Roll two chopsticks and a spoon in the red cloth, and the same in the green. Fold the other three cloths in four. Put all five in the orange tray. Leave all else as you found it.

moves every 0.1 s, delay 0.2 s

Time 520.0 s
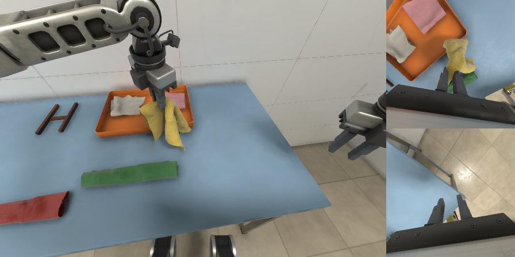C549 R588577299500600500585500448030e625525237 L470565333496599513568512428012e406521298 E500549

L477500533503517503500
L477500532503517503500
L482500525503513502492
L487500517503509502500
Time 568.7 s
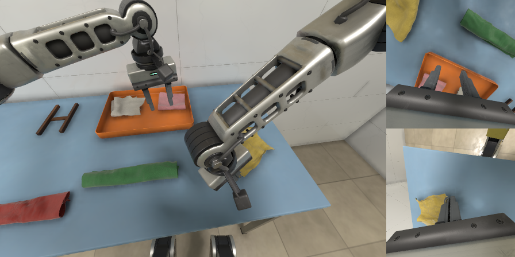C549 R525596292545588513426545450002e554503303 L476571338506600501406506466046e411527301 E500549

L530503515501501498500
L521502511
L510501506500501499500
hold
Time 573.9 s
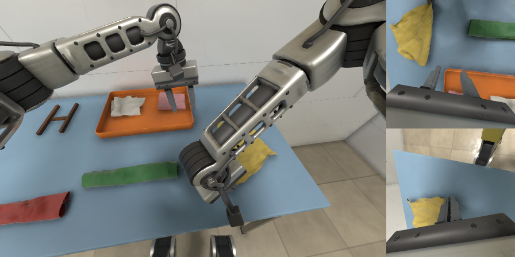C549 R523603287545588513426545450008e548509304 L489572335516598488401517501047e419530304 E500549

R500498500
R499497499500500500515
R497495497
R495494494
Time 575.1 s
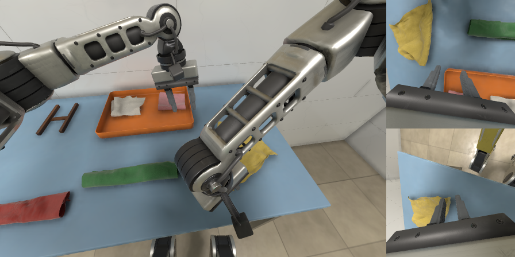C549 R520596282539591512429539441024e549505303 L489572335516598488401517501047e419530304 E500549

R507487501492488507500
R509487502493488508500
R510486503493487508500
R509487504494489506500e536493486
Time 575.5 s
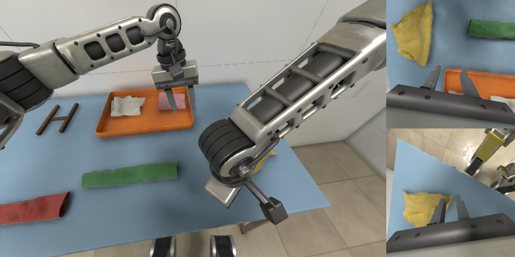C549 R523590282527596508438524425024e563501301 L489572335516598488401517501047e419530304 E500549

R508490504495492505500e527494486
R505495502497495503500e517498492
R502498501
hold
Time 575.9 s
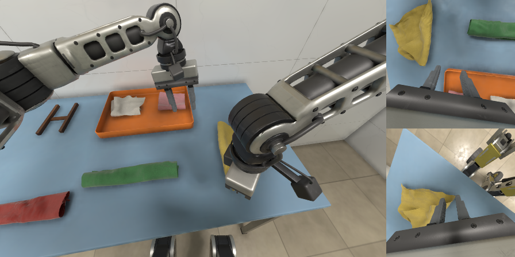C549 R526585284517599503448511415024e580498294 L489572335516598488401517501047e419530304 E500549

R500500500
hold
R503500501500498500500
R507499504500495502500
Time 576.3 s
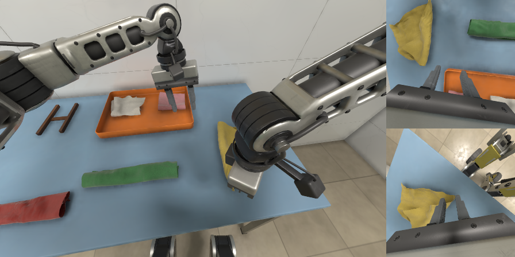C549 R526585283517599503449511415024e581499294 L489572335516598488401517501047e419530304 E500549

R512499507500491503503
R516499509500487504500
R518499510500485505500
R519498511500484506500
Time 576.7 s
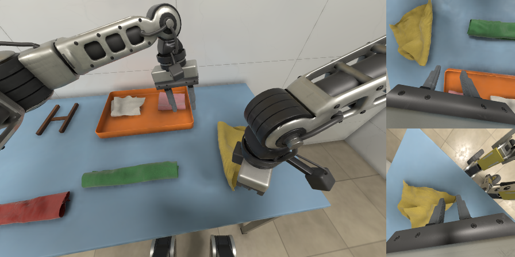C549 R530585286514599504457510410027e586499292 L489572335516598488401517501047e419530304 E500549

R518499513500484506503
R517499513500484505500
R516499513501484505500
R515499512501484505500
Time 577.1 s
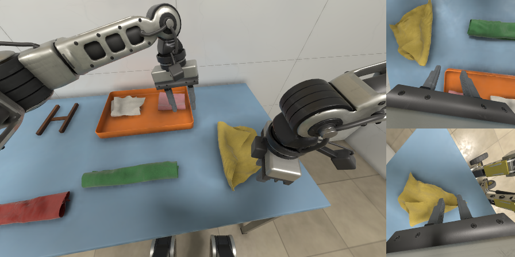C549 R539584291502600506481507402030e604504278 L489572335516598488401517501047e419530304 E500549

R514499512500484505503
R514500512500484505500
R513500513501484505500e516517479
R512500512501484505500
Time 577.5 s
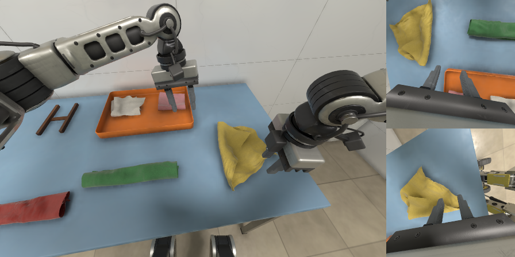C549 R545584297493600506504507400033e614509268 L489572335516598488401517501047e419530304 E500549

R512500512501484505503
R511500512503484504500
R510500512505484503500
R509500513507484502500
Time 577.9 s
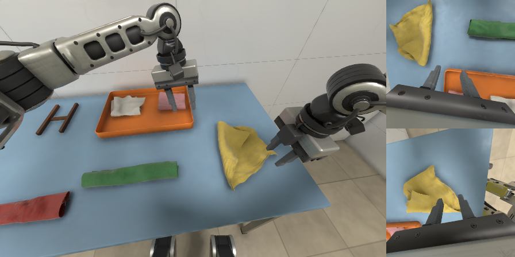C549 R550584302484599506527510404036e619515260 L489572335516598488401517501047e419530304 E500549

R509501514507485502500
R508501515507485502500
R507501515507485502503
R506501515507485502500
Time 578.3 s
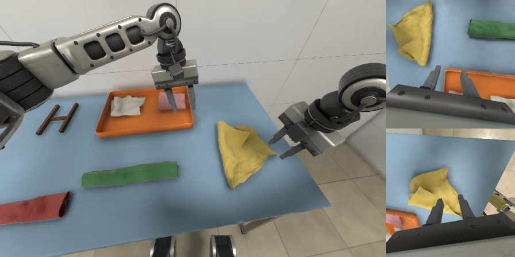C549 R554584307480597511545519413036e620517257 L489572335516598488401517501047e419530304 E500549

R506502515507485502500
R506502516507484502500
R505502517507484502500
R504502517507485502500
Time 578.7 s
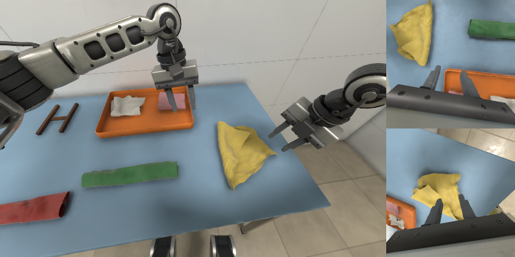C549 R556585313474595516562529427039e621519255 L489572335516598488401517501047e419530304 E500549

R503502517507485502500
R502503517507485502500e499498504
R502503515506487502500
R501501511505490502500
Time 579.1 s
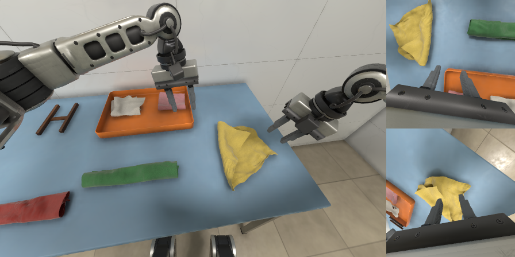C549 R558586322466592518577539449039e621520256 L489572335516598488401517501047e419530304 E500549

R500501506503494501500
R500500503
hold
hold
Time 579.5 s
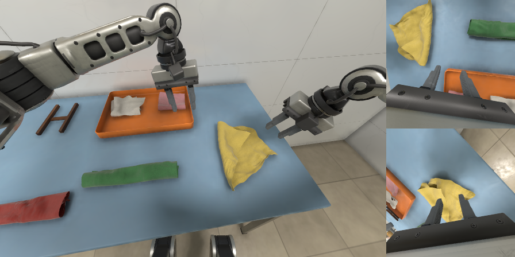C549 R558586325462591519581542459039e620520257 L489572335516598488401517501047e419530304 E500549

R498501500500500501500 L497500497500496501500
R495502500501501502500 L493500493500492502500
R492503501502502503500 L489501490501488502500e484497495
R490504501502502504500 L487501488500485502500e482497494
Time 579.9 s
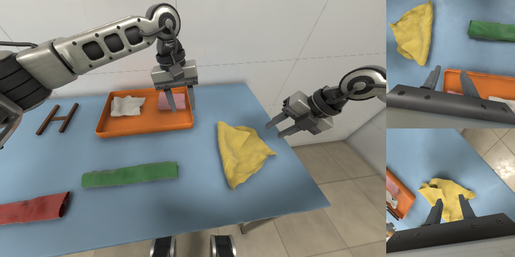C549 R558586325461590520580543459039e620520257 L488572334516598489401516497047e419530303 E500549

R490504501502502504500 L486501487500484503500
R490504502503502504500 L486501487500484503500
R490504502503502504500 L487501487500484503500
R491505501502502504500 L487502486500484503500
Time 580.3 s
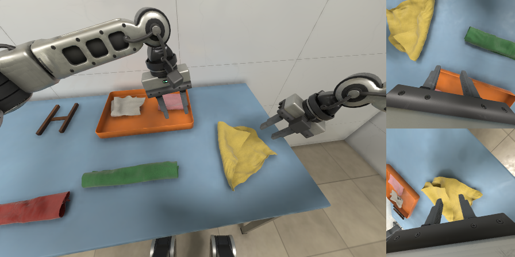C549 R554588325457587524577549458039e620521258 L482573329514599493404512476047e412530301 E500549

R491504501502503504500 L487502487500484503500
R492504501503503504500 L487502487500484503500
R492504501503502504500 L487502488499484503500
R493504501502502504500 L488502488499484503500
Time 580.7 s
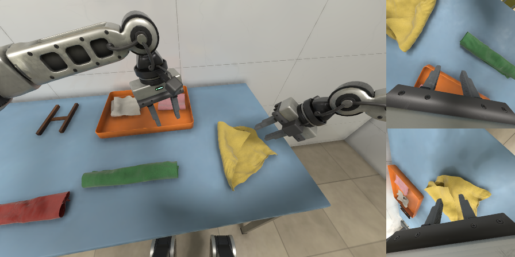C549 R550590326453584529572555457039e620522258 L477573323511599497412508453047e405529298 E500549

R493504501502502504500 L488502488500484503500
R493504501503502504500 L488501487500484503500
R494504501503503504500 L488501488500483503500
R495504501502503504497 L489502488500484502500
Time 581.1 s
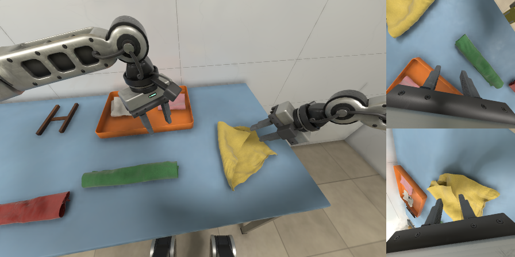C549 R546592327449579534567561458039e620523258 L471574317507600499427504431047e399529295 E500549

R496503501502502504500 L489502488500484502500
R496503501503502504500 L489502488500484503500
R497504501503502504500 L489503489500484503500
R498504501502502504500 L490503489500484503500
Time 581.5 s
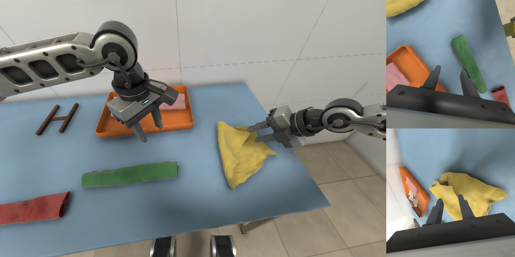C549 R545593327446575538562566457036e620524258 L467575313504600500444503417047e396529292 E500549

R499504501502502503500 L490503489499484502500
R499504501 L490502489500484502500
R499504501 L490502488500483501500
R499504501 L491502488500483500500
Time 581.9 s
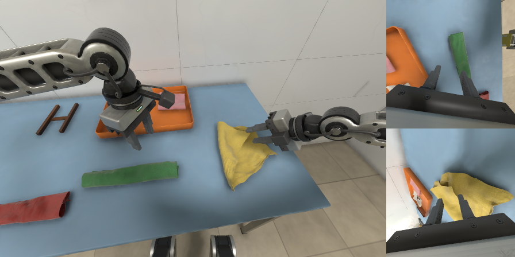C549 R544595327443571542557570458036e620526258 L462576308500600500465501406047e393529290 E500549

R499504500 L491503489500484500500e489498491
R499503500 L491503490500484500500
R499503500 L491503490499484500500
R499503501 L491503489499484500500
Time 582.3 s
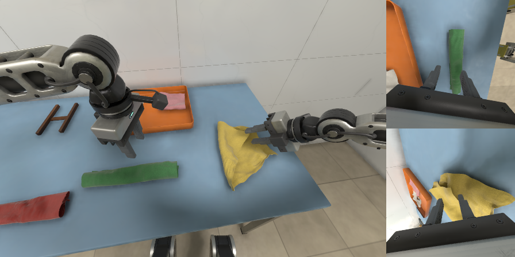C549 R543596328443571542557570458036e620526259 L458577303500600501492501400047e388528286 E500549

R500504501 L492504489500483500500
R500503500 L492503490500483500500
R500503500 L492503490500484500500
R499504500 L492504490500484500500
